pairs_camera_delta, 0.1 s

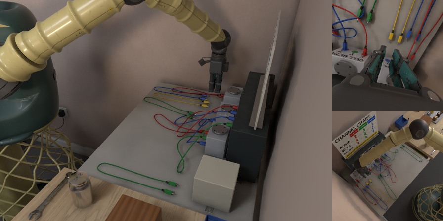R 231 -109 1235, 1 83 55, 37 -51 77, 20. Base. Camera 709, 0 -83 -55

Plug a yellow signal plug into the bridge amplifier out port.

position x=-5 y=+3 z=+4 rotation rx=-0.1 ry=+0.0 rz=-0.1 | base forward=+0 left=+0 turn_left=+0.0
